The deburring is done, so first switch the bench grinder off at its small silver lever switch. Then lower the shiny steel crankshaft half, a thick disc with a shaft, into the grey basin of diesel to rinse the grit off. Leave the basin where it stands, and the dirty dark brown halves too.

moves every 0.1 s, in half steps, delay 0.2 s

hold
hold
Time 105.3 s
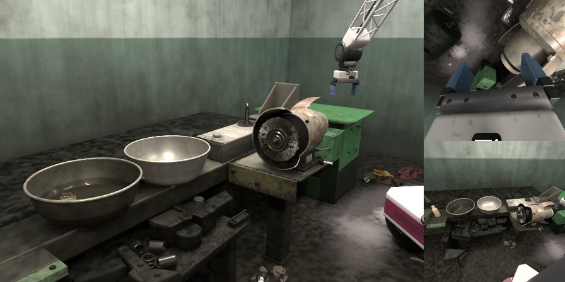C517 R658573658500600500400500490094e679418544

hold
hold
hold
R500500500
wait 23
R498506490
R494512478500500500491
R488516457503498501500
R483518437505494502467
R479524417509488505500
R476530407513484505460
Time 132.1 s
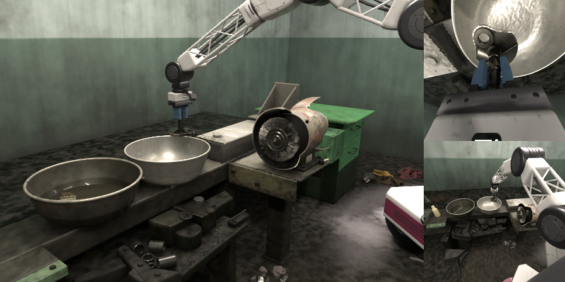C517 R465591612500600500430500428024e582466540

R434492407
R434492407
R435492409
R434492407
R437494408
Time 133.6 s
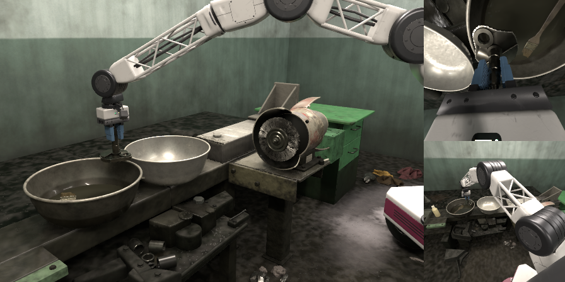C517 R413594538500600500430500428024e553482504

R457570436
R471580456
R481582474
R491576491
R500566500
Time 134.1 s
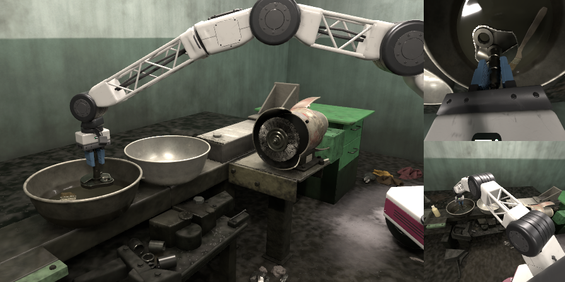C517 R403614523500600500430500428024e543498498

R502552504
R502544504
R501538502
R501530502
R500522500
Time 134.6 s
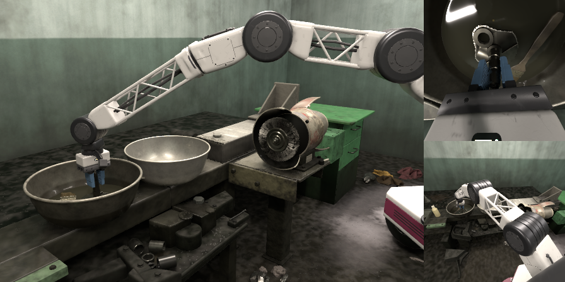C517 R403629523500600500430500428024e540508498

R502518499
R502514499
R500510500
R500506500
R500502500
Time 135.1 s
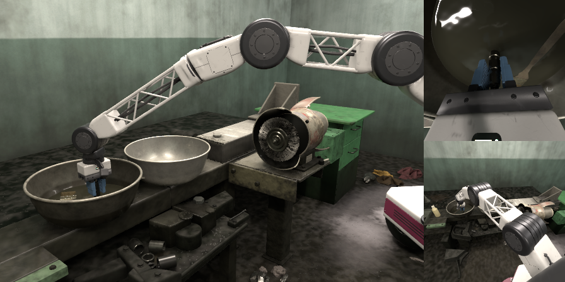C517 R403636522500600500430500428024e538511498

R501502502
hold
hold
hold
R500502500
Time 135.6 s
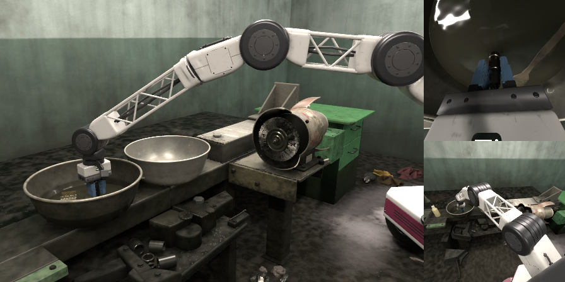C517 R403636523500600500430500428024e538511498

R500494500
hold
hold
hold
R500494500
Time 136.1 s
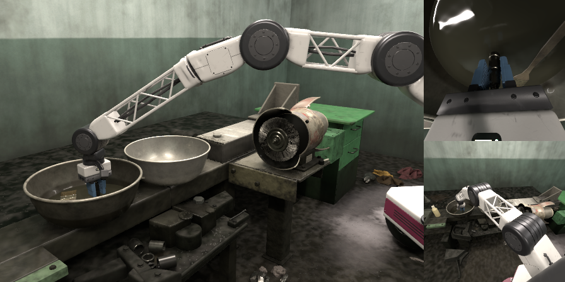C517 R403636523500600500430500428024e538511498

hold
hold
hold
R500500500500500500528
hold
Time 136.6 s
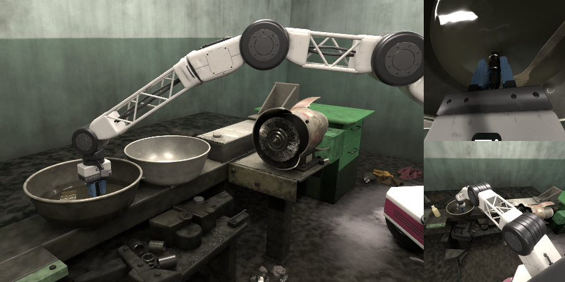C517 R403636523500600500430500428024e538511498

hold
hold
hold
hold
hold
